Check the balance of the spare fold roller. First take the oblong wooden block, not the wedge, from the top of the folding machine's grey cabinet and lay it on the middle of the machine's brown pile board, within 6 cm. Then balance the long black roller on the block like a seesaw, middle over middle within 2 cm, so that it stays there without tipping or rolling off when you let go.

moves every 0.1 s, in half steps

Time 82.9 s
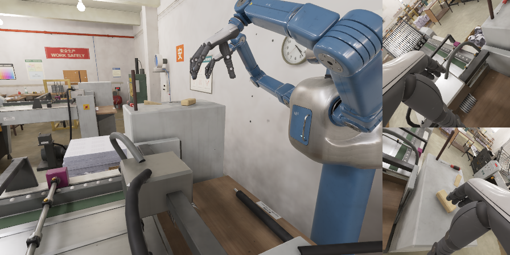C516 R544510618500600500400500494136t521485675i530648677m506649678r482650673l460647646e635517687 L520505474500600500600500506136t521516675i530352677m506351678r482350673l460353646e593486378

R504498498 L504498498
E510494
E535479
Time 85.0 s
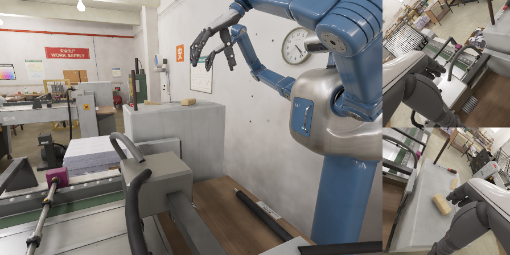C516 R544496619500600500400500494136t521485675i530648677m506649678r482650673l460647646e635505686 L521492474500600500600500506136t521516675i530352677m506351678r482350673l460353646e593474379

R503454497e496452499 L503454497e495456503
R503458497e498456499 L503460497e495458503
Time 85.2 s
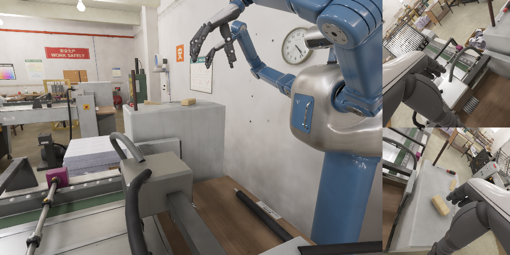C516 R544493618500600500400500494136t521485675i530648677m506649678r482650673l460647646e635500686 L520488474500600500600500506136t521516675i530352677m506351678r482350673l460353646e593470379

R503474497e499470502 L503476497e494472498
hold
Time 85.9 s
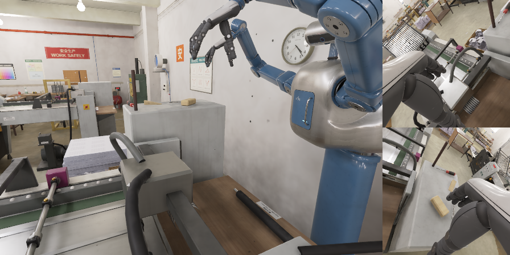C516 R543490619500600500400500494136t521485675i530648677m506649678r482650673l460647646e635497687 L520486474500600499600500506136t521516675i530352677m506351678r482350673l460353646e593466378

R492508499500502500500t500505501i500495501m500494500r500495500l500496502 L506496496
R476522503500506500500t500508501i500492501m500491500r500492500l500494503
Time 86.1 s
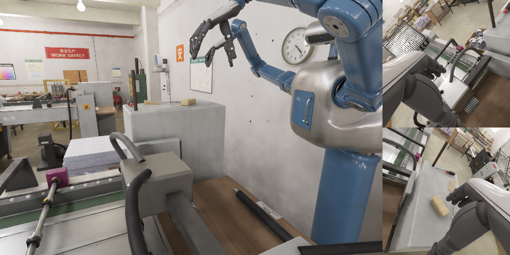C516 R543491619500600500400500495136t521487676i530644678m506647678r482647673l460645647e635497687 L520486474500600499600500506136t521516675i530352677m506351678r482350673l460353646e593466378

R453540508500512500500t500509501i500492500m500490500r500490500l500494503
R437556511500516500500t500510500i500497498m500490500r500489500
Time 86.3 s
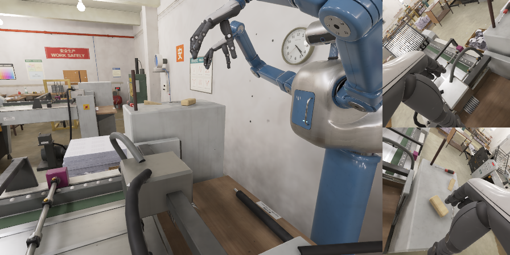C516 R540493619500600500400500497126t521492677i530636680m506641678r482643673l460642648e634498687 L521485474500600499600500506136t521516675i530352677m506351678r482350673l460353646e593466378

R425568511502520501500t500510500m500490500r500490500l500497502
R421576510502522501500t500511500i500497499m500490500r500490500l500496502
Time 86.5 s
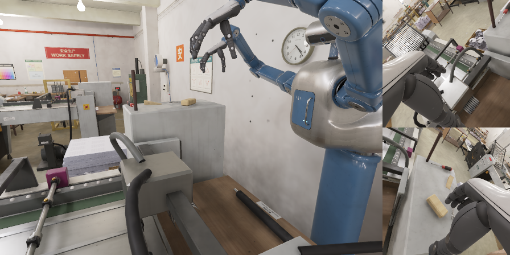C516 R531501621501600500400501505112t522500677i530635678m506633678r482633673l460639650e632498686 L520485474500600499600500506136t521516675i530352677m506351678r482350673l460353646e593466378

R419578509501524503500t500510500i500493500m500489500r500490500l501495502e472496491
R422578508501524503500t500505500i500490500m500495500r500495500l501494503
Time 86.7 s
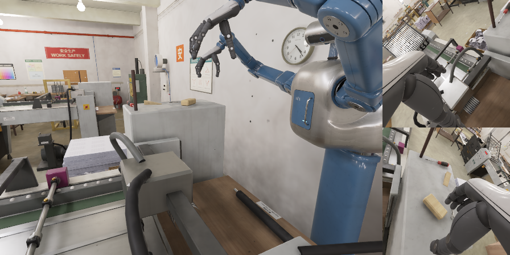C516 R524508622501600500401501511104t522505677i530633678m506628678r482629673l460637651e629498685 L520486474500600499600500506136t521516675i530352677m506351678r482350673l460353646e593466378

R422576508501524504500t500504500i500490500m500495500r500495500l500494503
R422576508501524504500t500503500i500496500l500493503
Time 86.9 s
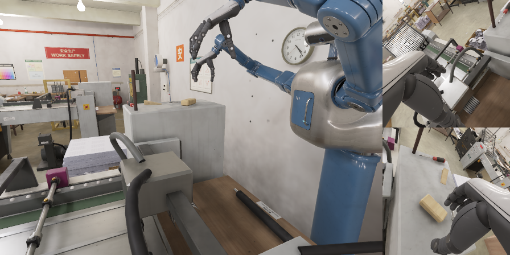C516 R516515623501600500402501519095t522509677i530626678m506624678r482625673l461633653e626498684 L520486474500600499600500506136t521516675i530352677m506351678r482350673l460353646e593466378

R420578507501524503500t500499500i500501500m500499500l500496501
R420576507501522503500t500507500i500497500m500498500l500495501e445486476
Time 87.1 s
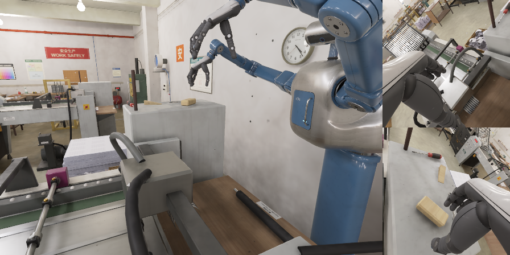C516 R508523624501600500404501527090t522511677i530623678m506622678r482622673l461629654e621498683 L521485474500600499600500506136t521516675i530352677m506351678r482350673l460353646e593466378

R422570508501520503500t500501500i500499500m500499500l500501500
R429560510501520504500t500504500i500498500m500498500l499502499
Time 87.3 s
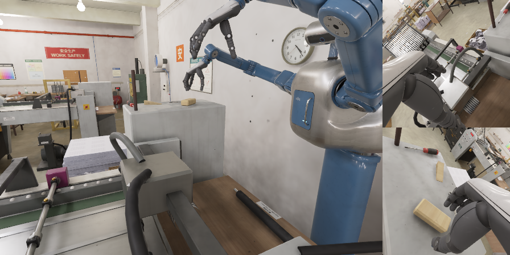C516 R498533626502600500406502535086t522514677i530622678m506621678r482622673l462622656e617496680 L520485474500600499600500506136t521516675i530352677m506351678r482350673l460353646e593466378

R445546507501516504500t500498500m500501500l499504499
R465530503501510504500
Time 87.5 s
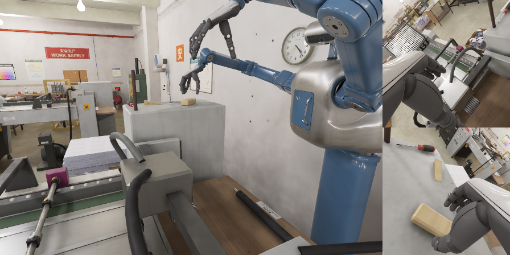C516 R491539627501600500409501541086t522513677i530622678m506621678r482622673l462622656e612496679 L520486474500600499600500506136t521516675i530352677m506351678r482350673l460353646e593466378

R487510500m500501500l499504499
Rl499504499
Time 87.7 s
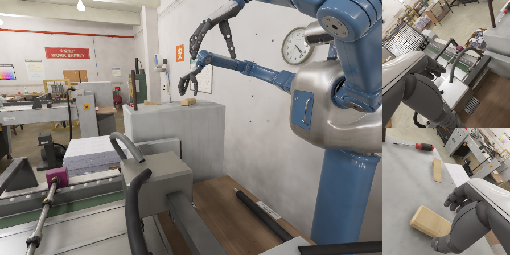C516 R489541627501600500409501542088t522512677i530622678m506622678r482622673l461626655e611496678 L520486474500600499600500506136t521516675i530352677m506351678r482350673l460353646e593466378

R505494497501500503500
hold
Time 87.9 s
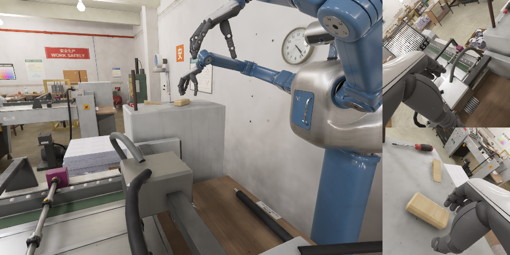C516 R489540628500600500409500542088t522512677i530622678m506622678r482622673l461627655e611496678 L520485474500600499600500506136t521516675i530352677m506351678r482350673l460353646e593466378

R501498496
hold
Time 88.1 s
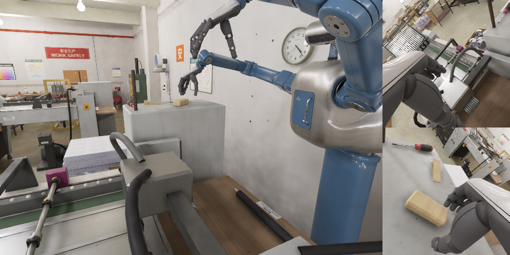C516 R489540628500600500409500542088t522512677i530622678m506622678r482622673l461627655e611496678 L521485474500600499600500506136t521516675i530352677m506351678r482350673l460353646e593466378

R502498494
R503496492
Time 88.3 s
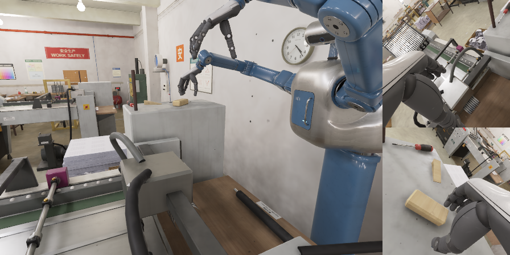C516 R489540627500600500409500542088t522512677i530622678m506622678r482622673l461627655e611496678 L520485474500600499600500506136t521516675i530352677m506351678r482350673l460353646e593466378

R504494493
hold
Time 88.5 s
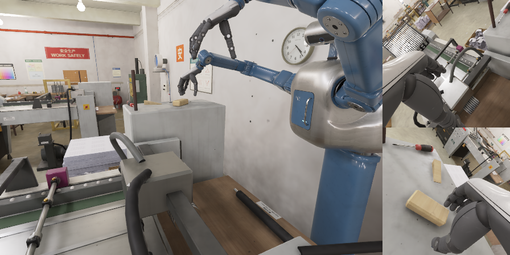C516 R488540627500600500409500542088t522512677i530622678m506622678r482622673l461627655e611496678 L520486474500600499600500506136t521516675i530352677m506351678r482350673l460353646e593466378

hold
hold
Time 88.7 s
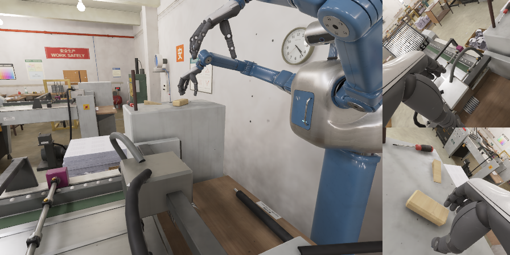C516 R489540627500600500409500542088t522512677i530622678m506622678r482622673l461627655e611496678 L520485474500600499600500506136t521516675i530352677m506351678r482350673l460353646e593466378

R501496496
R490498492
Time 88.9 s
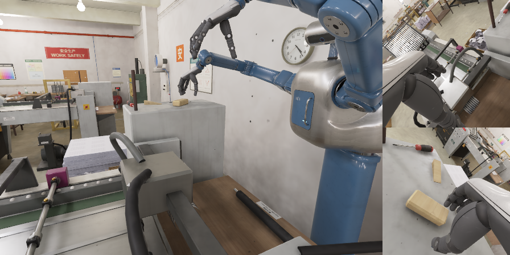C516 R489540627500600500409500542088t522512677i530622678m506622678r482622673l461627655e611496678 L521485474500600499600500506136t521516675i530352677m506351678r482350673l460353646e593466378

R475498486
R457498477e452476467
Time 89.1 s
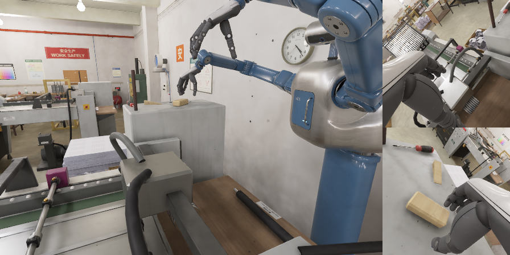C516 R486540626500600500409500542088t522512677i530622678m506622678r482622673l461627655e609495677 L521485474500600499600500506136t521516675i530352677m506351678r482350673l460353646e593466378

R444502471
R450518473
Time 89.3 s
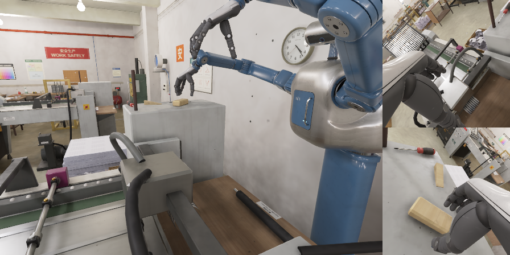C516 R481540624500600500409500542088t522512677i530622678m506622678r482622673l461627655e604493673 L520485474500600499600500506136t521516675i530352677m506351678r482350673l460353646e593466378

R465540480
R484546491
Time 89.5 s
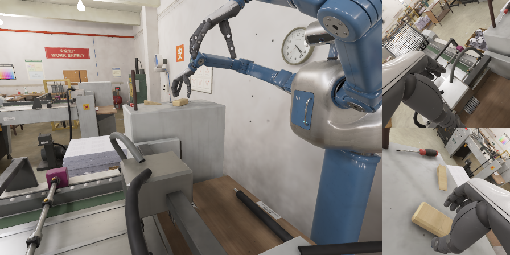C516 R476544621501600500409501542088t522512677i530622678m506622678r482622673l461627655e600493671 L520486473500600499600500506136t521516675i530352677m506351678r482350673l460353646e593466378

R498540499t500501500i500499500m500498500r500498500l501500500
R506530500t500504500i500496500m500495500r500495500l500497500
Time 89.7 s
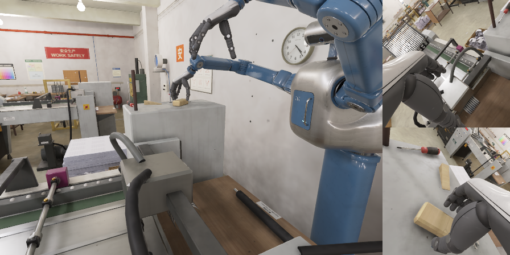C516 R475549621501600500409500542088t522512677i530621678m506621678r482622673l461627655e599494671 L520486474500600500600500506136t521516675i530352677m506351678r482350673l460353646e593466378

R508522501i500496500m500495500r500495500
R505512497t500504500i500496500l500496500
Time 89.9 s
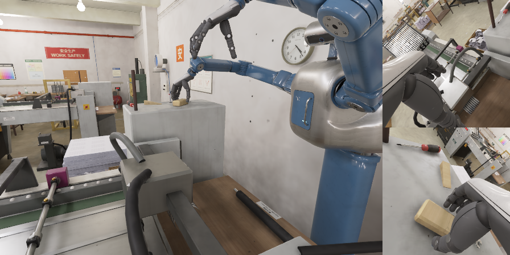C516 R475552622500600500409500542082t522515677i529618678m506617678r482618673l461624655e600496672 L521485474500600499600500506136t521516675i530352677m506351678r482350673l460353646e593466378

Rt500505500l500496500
Rt499500500m500499500l500499500
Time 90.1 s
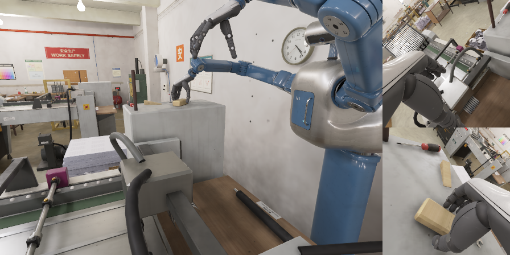C516 R476552622500600500409500542078t522517677i529617678m506617678r482617673l461621655e600496672 L521485474500600499600500506136t521516675i530352677m506351678r482350673l460353646e593466378

Rt500501500i500499500m500499500r500498500l500498500
R503496497t500508499i500495499m500496499r500494500l500495500
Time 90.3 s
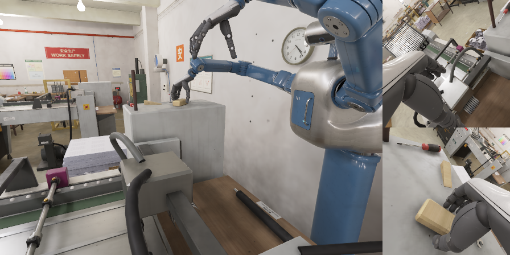C516 R475552621500600500409500542077t521517677i529616678m506616678r482616673l461621655e600496672 L520485474500600500600500506136t521516675i530352677m506351678r482350673l460353646e593466378

Rt500503500i500497500m500497500r500497500l500498500
Rt500504500i500495500m500495500r500496500l500497500
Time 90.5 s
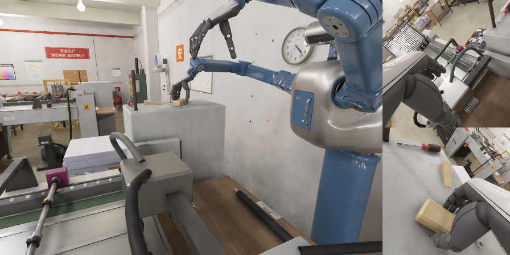C516 R475552621500600500409500542070t522522676i529613678m506614677r482613673l461617655e600496672 L520486473500600500600500506136t521516675i530352677m506351678r482350673l460353646e593466378

Rt500504500i500494500m500493500r500494500l500495500
Rt500509500i500491500m500490500r500495500l500491500
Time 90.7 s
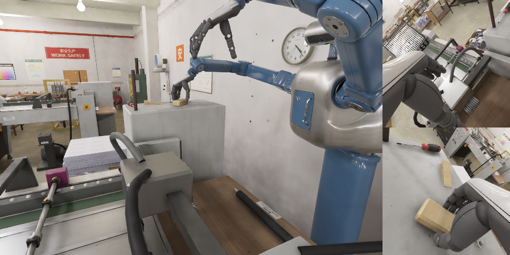C516 R475552621500600500409500542067t522522677i529611678m506611678r482612673l461616655e600496672 L520485474500600499600500506136t521516675i530352677m506351678r482350673l460353646e593466378

Rt500503500i500495500m500495500r500495500l500490500
Rt500503500i500495500m500503500r500495500l500496500
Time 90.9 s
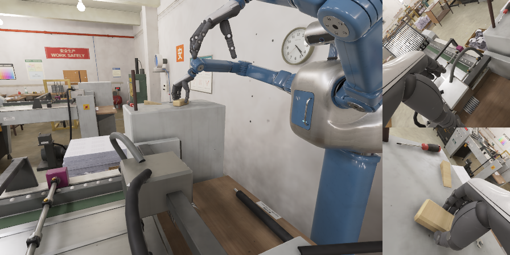C516 R475552621500600500409500542057t522527677i529606678m506606678r483607673l461608655e600496672 L520485474500600499600500506136t521516675i530352677m506351678r482350673l460353646e593466378

Rt500505499i500498499m500499499r500494500l500496500
Rt501514498i500494499m500496499
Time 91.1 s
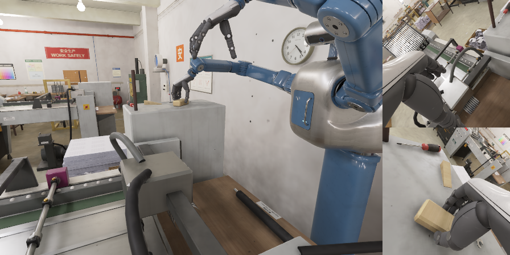C516 R475552621500600500409500542058t522527677i529605678m506608678r482605673l461607655e600496672 L520485474500600499600500506136t521516675i530352677m506351678r482350673l460353646e593466378

Rt501522496i500490499m500492499r500497499
Ri500490498r500497499
